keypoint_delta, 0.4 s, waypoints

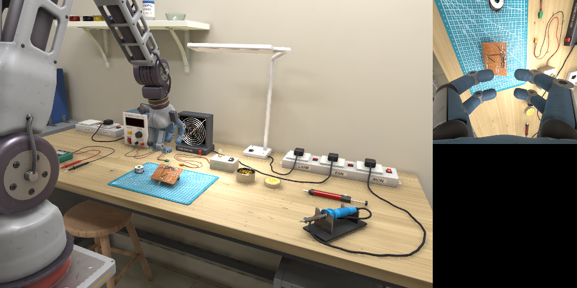R -141 311 921, 14 95 26, 46 -30 84, 30, tips 19 -24 131, 18 23 130, -18 23 130, -18 -23 131. Base. Camera 441, 1 31 95, 100 -3 0

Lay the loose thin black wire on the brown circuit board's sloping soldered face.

R498485496498502495501500503t500498500i500503500m500503500r500497500 B500501500
